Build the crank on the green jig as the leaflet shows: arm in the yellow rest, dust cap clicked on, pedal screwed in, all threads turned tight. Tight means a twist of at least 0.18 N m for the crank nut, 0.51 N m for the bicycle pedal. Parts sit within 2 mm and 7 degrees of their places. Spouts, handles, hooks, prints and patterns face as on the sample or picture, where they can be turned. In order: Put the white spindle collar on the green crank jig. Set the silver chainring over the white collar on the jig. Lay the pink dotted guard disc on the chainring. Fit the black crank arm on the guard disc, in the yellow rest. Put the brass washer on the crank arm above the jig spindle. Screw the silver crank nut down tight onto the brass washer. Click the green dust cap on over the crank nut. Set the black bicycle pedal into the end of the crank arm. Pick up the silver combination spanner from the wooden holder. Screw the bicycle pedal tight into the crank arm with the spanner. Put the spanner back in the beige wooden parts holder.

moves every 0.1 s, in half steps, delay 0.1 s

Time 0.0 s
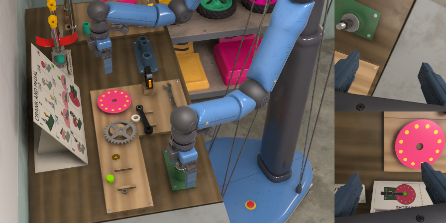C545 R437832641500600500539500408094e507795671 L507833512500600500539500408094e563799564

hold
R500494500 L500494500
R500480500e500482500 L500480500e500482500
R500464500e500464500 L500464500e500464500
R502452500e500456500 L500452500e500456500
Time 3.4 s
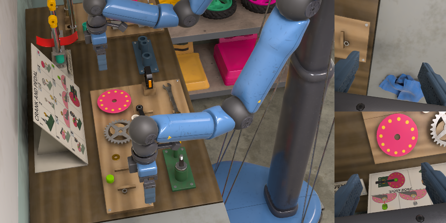C545 R437817628500600500520500402094e512780645 L480818489500600500520500402094e545784529

R501504506498490500474 L499504526500500500460
R501512506498480500500 L495516550500498500460
R500518510496472499500 L491526572500498500460
R500522514496464499500 L489528587500498500460
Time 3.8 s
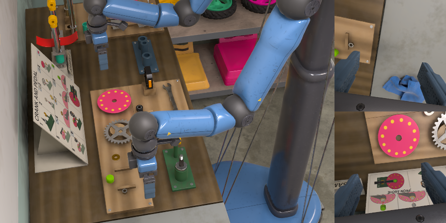C545 R437818630500600499527499404094e512780646 L480819495500600500521500402085e547785531

R501526516496460499500 L489530596500498500500
R501528516494458499500 L489530598500498500500
R501526516494458501500 L489530598500498500500
R501526514494458501500 L489530596502498500500
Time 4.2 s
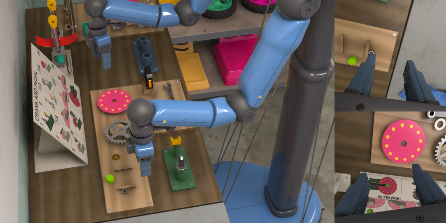C545 R437824633502600496554495416068e513781648 L477826515500600500522500402045e550788540

R500526514494458501500 L490530594502496500500
R499526516496458501500 L490530594
R501526516495456503500 L489530596500498500500
R501526516493456503500 L487530595
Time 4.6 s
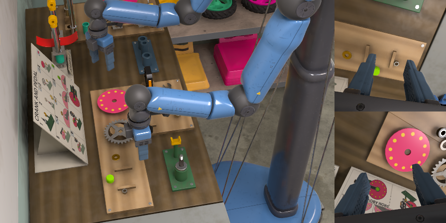C545 R437830636503600492578493438068e514781650 L475833536500600500524500403045e552789546

R501526516493458503500 L487530595502498500500
R501526516493458503500 L489528596502496500500
R501526516493458503500 L489528596
R500526514493458503500 L489530596500498502500
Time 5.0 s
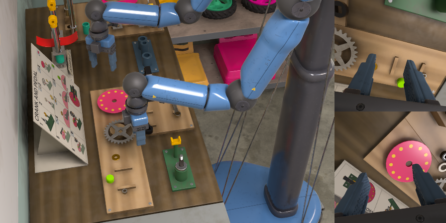C545 R437836640504599488594492467068e514782652 L472839557501600500526499404045e551788552

R500526514493458505500 L487530595
R501526516493458505500 L488530593502498500500
R501526516493458505500 L489528596502498500500
R499526516493458505500 L489528596502498500500
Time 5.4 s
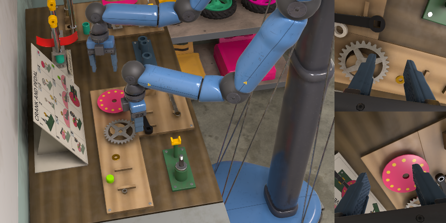C545 R437842643506599485600494499068e513781654 L469846578500600499528499404045e546786559

R500524514493462505500 L488528591502498500500
R500520512493468505500 L489526587500498500500
R501514508495476505500 L492520568500498500500
R501508506497484504500 L496512544
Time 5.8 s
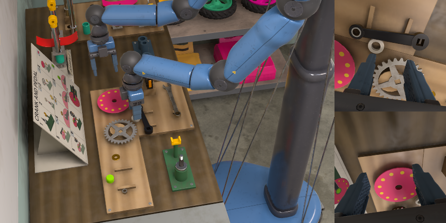C545 R437848646508598481596498528068e512780656 L466853598500600499529499404045e539781568

R502504502500492502500 L498506520
hold
L500498500
R500498498500500500500
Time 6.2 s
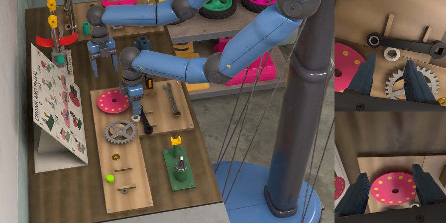C545 R437849647507598481593500536068e512780657 L466855604500600499530499405045e536779571

hold
hold
L497518495502488502500
L494538491502478502500
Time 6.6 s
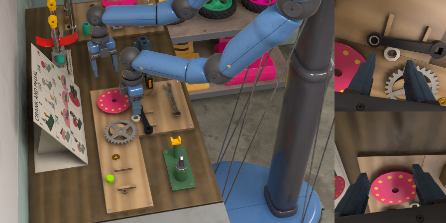C545 R437849647507598481593500536068e512780657 L466854604500600500530500405045e536779571

L495544491500484500500
R500500500 L499540496
L500532498
L500522500
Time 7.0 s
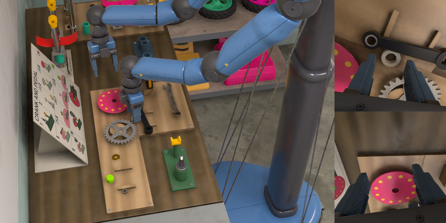C545 R437849647507598481593500536068e512780657 L465863603500600500540500408045e533777572

hold
L500502500
hold
hold
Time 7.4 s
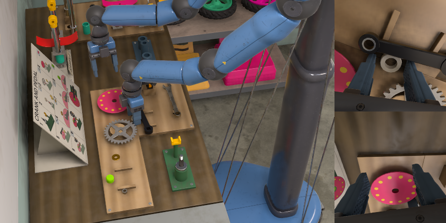C545 R437849647507598481593500536068e512780657 L465866603500600500540500408045e532776572

hold
hold
L502500500500500500482
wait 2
L500498500
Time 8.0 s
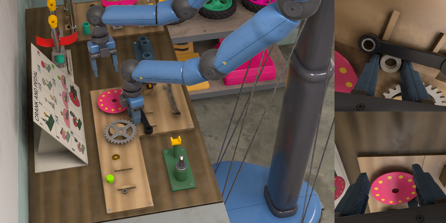C545 R437849647507598481593500536068e512780657 L465866603500600500540500408031e532776572

L500498500500500500494
hold
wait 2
L501472496
L506446489
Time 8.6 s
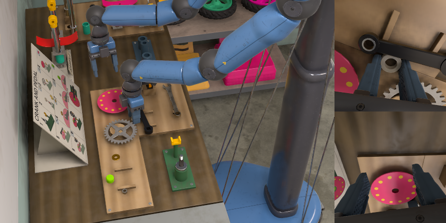C545 R437849647507598481593500536068e512780657 L465866603500600500540500408030e532776572

L522440465
L537446442
L546456425
L549464419
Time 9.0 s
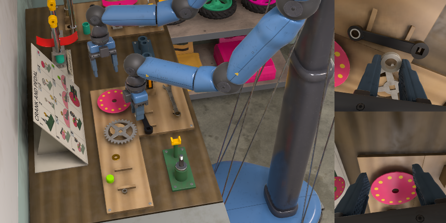C545 R437849647507598481593500536068e512780657 L470853594499600500540501408030e542784565

L549468417
L549468417
L549468419
L549468419
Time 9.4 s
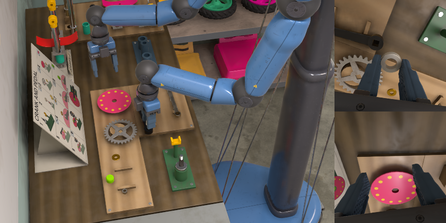C545 R437849647507598481593500536068e512780657 L481846576499600501540501408030e557790556

L551470418
L551474416
L550478415
L550480415
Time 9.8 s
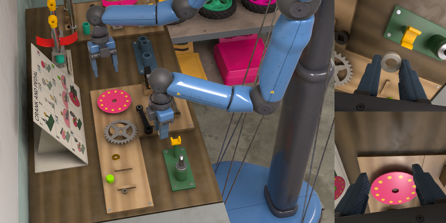C545 R437849647507598481593500536068e512780657 L491839558499600501540501408030e569792551

L551482416
L549486417
L540500434
L528512454
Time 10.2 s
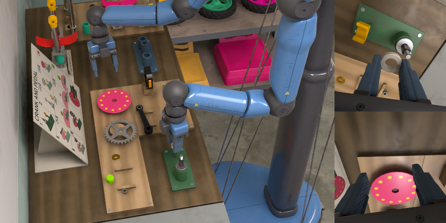C545 R437849647507598481593500536068e512780657 L502836541499600501540501408030e579793550

L514510476
L505504493
hold
hold
L502508500
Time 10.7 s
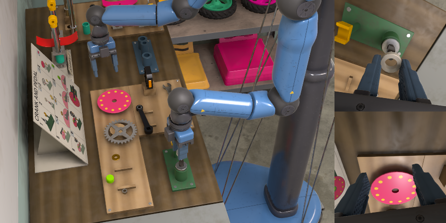C545 R437849647507598481593500536068e512780657 L505837536500600500540500408030e582793550

L502516500
L502520500
L500520500
L500522500
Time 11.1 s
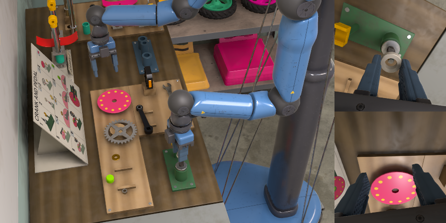C545 R437849647507598481593500536068e512780657 L505840537500600500540500408030e583793551

L500524500
L500524500
L500522500
L500522500
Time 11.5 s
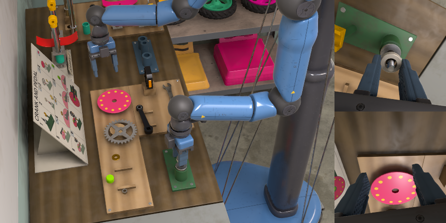C545 R437849647507598481593500536068e512780657 L505846537500600500540500408030e584793551

L502522500
L500522500
L500518500
L500510500
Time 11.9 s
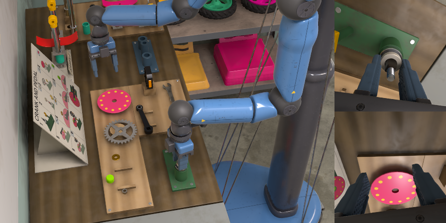C545 R437849647507598481593500536068e512780657 L505851537500600500540500408030e584793551

hold
hold
L500500500500500500515
hold
hold
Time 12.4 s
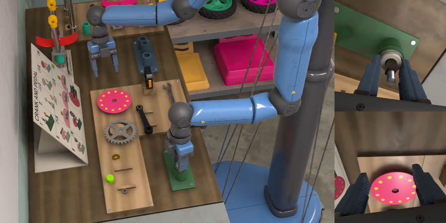C545 R437849647507598481593500536068e512780657 L505852537500600500540500408030e584793551

hold
hold
hold
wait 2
L500472500
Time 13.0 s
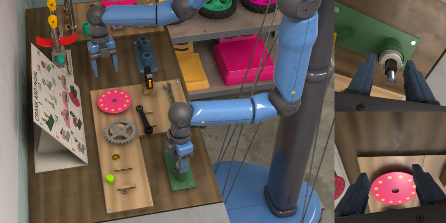C545 R437849647507598481593500536068e512780657 L505852537500600500540500408045e584793551

L498442502
L487428514500502500500
L473430528500506498509
L449458546500510498500
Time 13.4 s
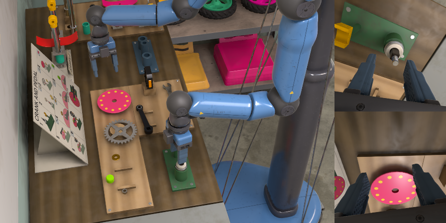C545 R437849647507598481593500536068e512780657 L503840539499600500538500408045e582793550

L433494559500514500500
L430518565500516500500
L430528565502514500500
L432530565502514500500
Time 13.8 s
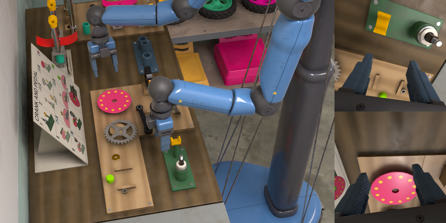C545 R437849647507598481593500536068e512780657 L489839551500600500529500404054e570793550

L432532565502514500500
L432532563500514502500
L432532563500514502500
L430532563502516500500
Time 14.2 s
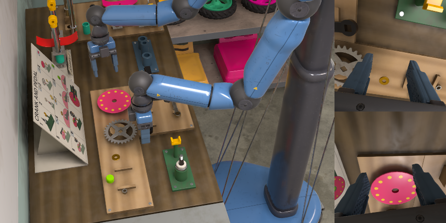C545 R437849647507598481593500536068e512780657 L474846565500600500518500402054e554789553

L430532563502516500500
L432532563502514502500
L435530560500512502500
L447524547500510500500
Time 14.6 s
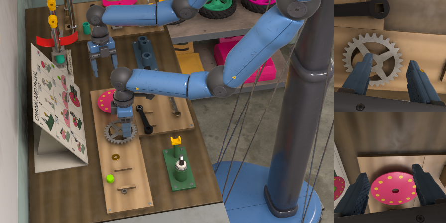C545 R437849647507598481593500536068e512780657 L458854579500600500507500400054e537782560

L463516534502508500500
L483508517502504502500
hold
hold
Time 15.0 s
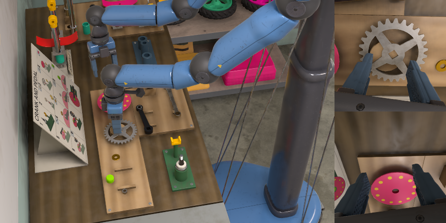C545 R437849647507598481593500536068e512780657 L451857585500600500502500400054e525773565

L500500498
hold
hold
L507516497500502500500
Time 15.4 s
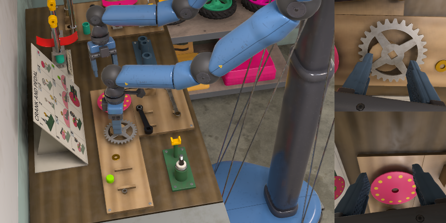C545 R437849647507598481593500536068e512780657 L452857585500600500503500400054e525773565

L515530495
L513530496
L504522499
hold
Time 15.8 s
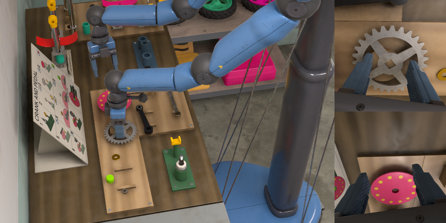C545 R437849647507598481593500536068e512780657 L454862585500600500502500400054e525774565

hold
hold
L500500500
hold
L500500500500500500491
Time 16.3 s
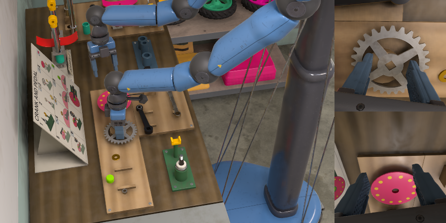C545 R437849647507598481593500536068e512780657 L453863585500600500502500400054e524773565

hold
hold
hold
hold
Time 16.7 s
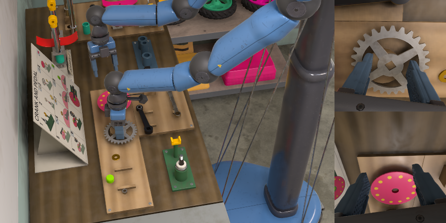C545 R437849647507598481593500536068e512780657 L453863585500600500502500400050e524773565

L502500500500500500495
hold
hold
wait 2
L510476492500504500500
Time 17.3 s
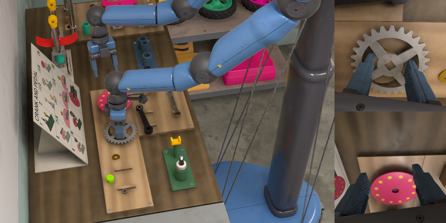C545 R437849647507598481593500536068e512780657 L453863585500600500502500400048e524773565

L522452480500508500500
L542446461500514500500
L560450446500520500500
L568454437500522500500
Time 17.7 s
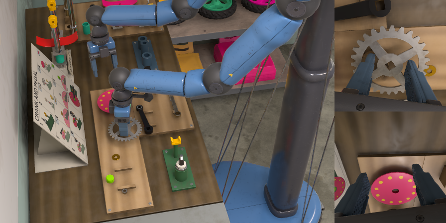C545 R437849647507598481593500536068e512780657 L460854579500600500493500400048e535780561

L568456437498522500500
L568456439498522498500
L568458439500522498500
L568462437500524500500
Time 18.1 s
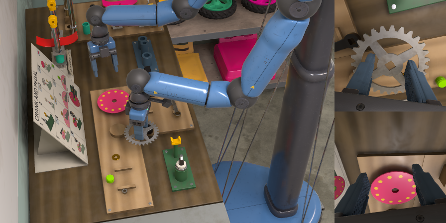C545 R437849647507598481593500536068e512780657 L475844565500600500477500403048e552789554

L570466435498524500500
L573470434498524498500
L573478432500524498500
L573488432500524500500
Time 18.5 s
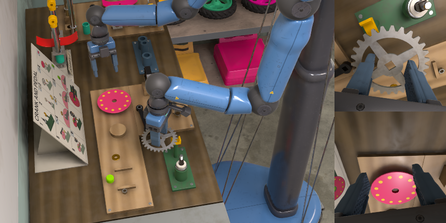C545 R437849647507598481593500536068e512780657 L491837551500600501460501409048e567792550

L571496433498522500500
L558506447498518500500
L541512463498514500500
L520508479498510500500
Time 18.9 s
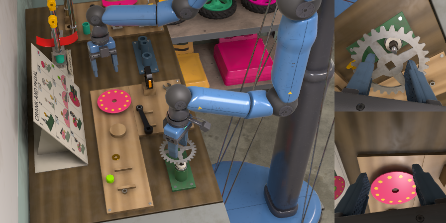C545 R437849647507598481593500536068e512780657 L505837539500600500446500416048e581793550

L505502495
L500500500500500500500
hold
L500502500
